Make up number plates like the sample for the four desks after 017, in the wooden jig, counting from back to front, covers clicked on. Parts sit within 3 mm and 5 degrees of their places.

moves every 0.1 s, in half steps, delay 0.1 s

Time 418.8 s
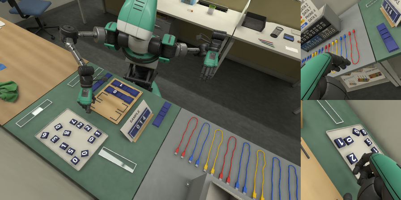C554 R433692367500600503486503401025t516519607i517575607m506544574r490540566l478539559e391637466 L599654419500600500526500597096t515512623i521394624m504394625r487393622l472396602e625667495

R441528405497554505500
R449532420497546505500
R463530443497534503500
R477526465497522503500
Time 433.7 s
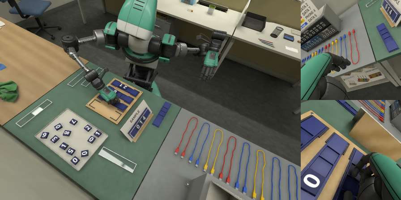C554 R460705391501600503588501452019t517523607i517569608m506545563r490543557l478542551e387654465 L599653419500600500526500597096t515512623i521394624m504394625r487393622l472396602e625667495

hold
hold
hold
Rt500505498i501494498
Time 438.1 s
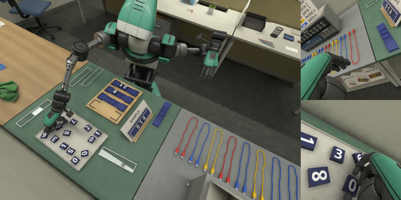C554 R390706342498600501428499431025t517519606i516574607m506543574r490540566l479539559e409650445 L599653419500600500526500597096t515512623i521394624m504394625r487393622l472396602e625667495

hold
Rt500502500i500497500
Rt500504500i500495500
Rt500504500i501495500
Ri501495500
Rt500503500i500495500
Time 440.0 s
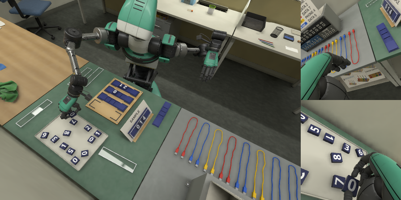C554 R413692358494600498433495426017t517524607i517568608m506543565r491540558l479540553e400636456 L599654419500600500526500597096t515512623i521394624m504394625r487393622l472396602e625667495

R617494580500488502500e498472517
R617500580500488502500e508476506
R617500580500490502500m500501499r500502499l500501499e516474500
R617506580501488504500
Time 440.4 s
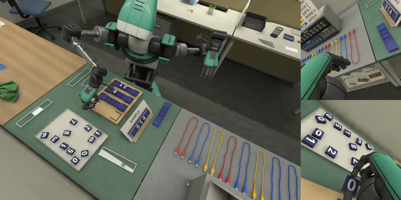C554 R436691373493600495440492421017t518524607i518568608m506544563r490541557l478541552e399630460 L599653419500600500526500597096t515512623i521394624m504394625r487393622l472396602e625667495

R617508580501488504500
R614514579499488504500
R612520577499490504500e550480471
R604526571501490504500
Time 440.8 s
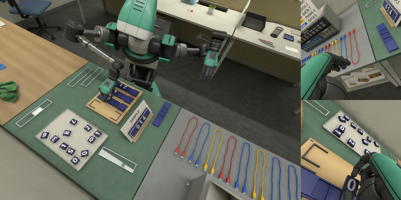C554 R458693389490599493446489416018t518524607i518568608m506545563r490543556l478542551e404626457 L599653419500600500526500597096t515512623i521394624m504394625r487393622l472396602e625667495

R589528560500492502500
R563528544500494502500
R540522527
R518514514
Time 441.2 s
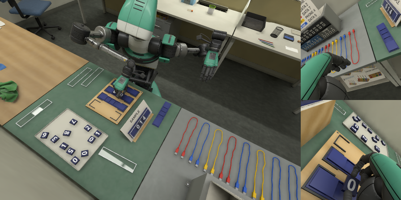C554 R474698399488599492451487414018t518524607i518568609m506545563r490543556l478542551e415625451 L600654419500600500526500597096t515512623i521394624m504394625r487393622l472396602e625667495

hold
R500500500502498500500
hold
hold
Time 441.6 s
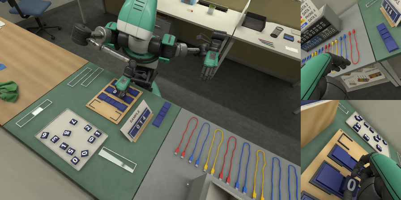C554 R476700400488599493452488413018t518524607i518568609m506545563r490543556l478542551e417625449 L599654419500600500526500597096t515512623i521394624m504394625r487393622l472396602e625667495

hold
R499498502491498490500
R499498502485494481500
R497502503488494484500
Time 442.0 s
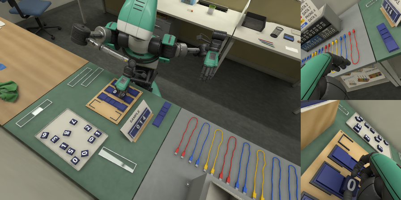C554 R476700400492599489452487413018t518524607i518568609m506545563r490543556l478542551e415625450 L600654419500600500526500597096t515512623i521394624m504394625r487393622l472396602e625667495

R499506502e489498507
R502510500500500498500
R502508500
R504506501500500498500
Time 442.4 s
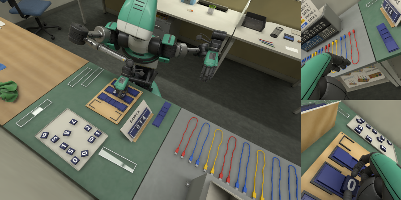C554 R476701400498599486453486413018t518524607i518568609m506545563r490543556l478542551e412626452 L599654419500600500526500597096t515512623i521394624m504394625r487393622l472396602e625667495

R505504503500500494500
R500506502504500483500
R496508499508500473500
R496506499507500478500
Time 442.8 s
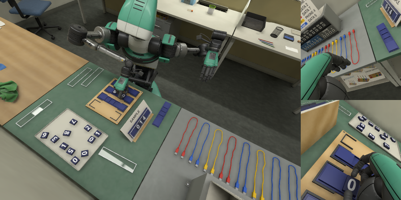C554 R476702401505599487452491413018t518524607i518568609m506545563r490543556l478542551e410628452 L599654419500600500526500597096t515512623i521394624m504394625r487393622l472396602e625667495

R498502499
hold
hold
Rt499504499i500495498
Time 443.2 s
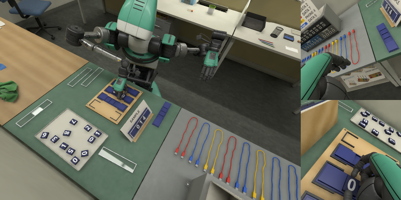C554 R476703401513599490452497412018t518524607i518568609m506545563r490543556l478542551e405630454 L599654419500600500526500597096t515512623i521394624m504394625r487393622l472396602e625667495

Rt501500500i500499500
Rt500499500i500501500
Rt500498500i500502500
Rt500497500i500503500
Rt499495500i499507500m500499503r500499502l500499502
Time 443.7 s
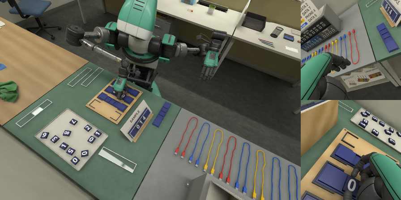C554 R476703401512599490452497412019t518523607i518569609m506545563r490543556l478542551e405630454 L599654419500600500526500597096t515512623i521394624m504394625r487393622l472396602e625667495

Rt499497499i499505499m500498507r500499504l500499503
Rm500498507l501498505
Rm500499507r500499507l500499503
Rm500500505r500499505l501498504
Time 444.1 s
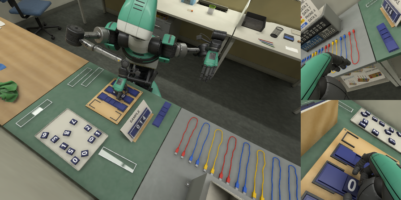C554 R476703401512599490452497412025t517519606i517575608m506543569r490542559l478541554e405630454 L599654419500600500526500597096t515512623i521394624m504394625r487393622l472396602e625667495

R500484500r500499505l501499504
R500456502m500501502r500500502l501499503
R500424502l500500502e494466524
R500404502e495458530
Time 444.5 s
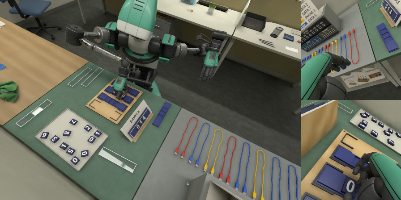C554 R476700401512599490452497412025t517519606i517575608m506543574r490540566l479539559e405629455 L599654419500600500526500597096t515512623i521394624m504394625r487393622l472396602e625667495

R500400500e497460530
R500408500
R498434500
R500466500
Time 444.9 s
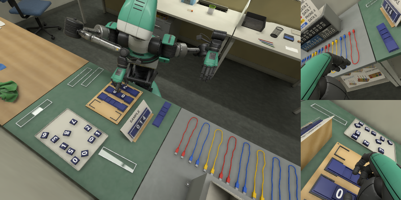C554 R476681401512599490452497413025t517519606i517575608m506544574r490541566l478539560e404622461 L599653419500600500526500597096t515512623i521394624m504394625r487393622l472396602e625667495

hold
R500500500
hold
hold
hold
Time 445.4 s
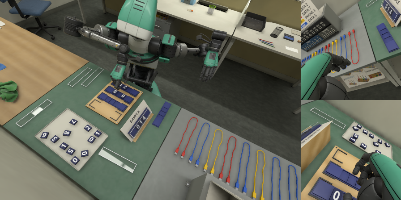C554 R476677401512599490452497413025t517519606i517575608m506544574r490541566l478539560e404621461 L599654419500600500526500597096t515512623i521394624m504394625r487393622l472396602e625667495

B502500503
B508500512
B517501525
B527502537
B533504546
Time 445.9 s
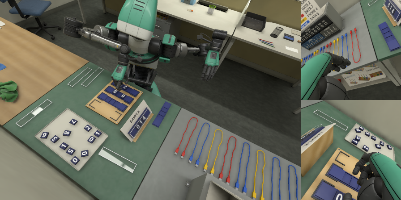C554 R479676397513599490454497411025t517519606i517575608m506544574r490541566l478539560e405621455 L602653420500600499522501597096t515512623i521394624m504394625r487393622l472396602e625667496

B537504552
B537504553
B535503550
B529503543
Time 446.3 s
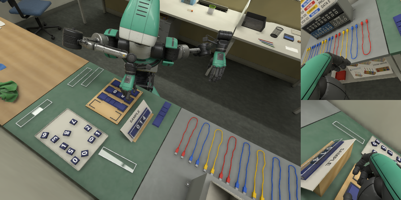C554 R495677380514599492467497406025t517519606i517575608m506544574r490541566l478539560e413621428 L613654419500600500509500600096t515512623i521394624m504394625r487393622l472396602e625667498

B522502532
B513502519
hold
hold
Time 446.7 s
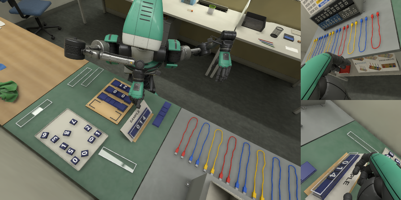C554 R507677370514599494476497403025t517519606i517575608m506544574r490541566l478539560e421621410 L621654419500600500500500600096t515512623i521394624m504394625r487393622l472396602e625667500

hold
hold
hold
hold
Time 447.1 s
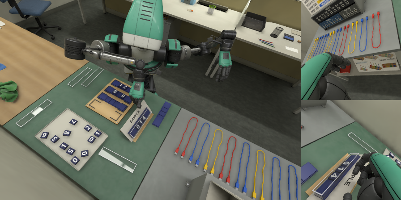C554 R507677370515599493476497403025t517519606i517575608m506544574r490541566l478539560e421621410 L621653420500600500499500600096t515512623i521394624m504394625r487393622l472396602e625667500

hold
hold
R481494482502508500500
R460490463502518501500
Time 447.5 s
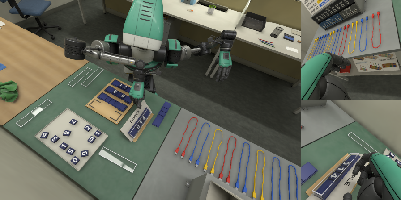C554 R507677370515599493476497403025t517519606i517575608m506544574r490541566l478539560e421621410 L621653420500600500499500600096t515512623i521394624m504394625r487393622l472396602e625667500

R434488440504528501500
R420490427505536503500
R408496414507542502500e483508504
R403504409507544502500e492508500
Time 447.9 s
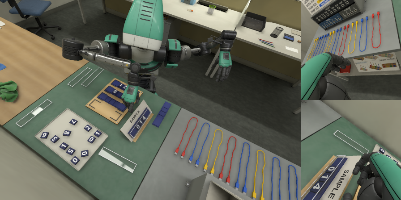C554 R496675360513599494460499408025t517519606i517575608m506544574r490541566l478539560e417623411 L621654420500600500499500600096t515512623i521394624m504394625r487393622l472396602e625667500

R401512407505544505500e497512495
R401520409505544505500e505518486
R403524409503544505500e510518483
R403530409504544507500e519522477
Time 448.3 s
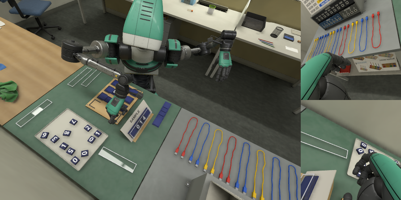C554 R476677342509599495434502425025t517519606i517575608m506544574r490541566l478539560e416625410 L621654420500600500499500600096t515512623i521394624m504394625r487393622l472396602e625667500

R406538410504544507500e528524472
R408546412506542507500
R408552412504542507500
R411556415504540507500
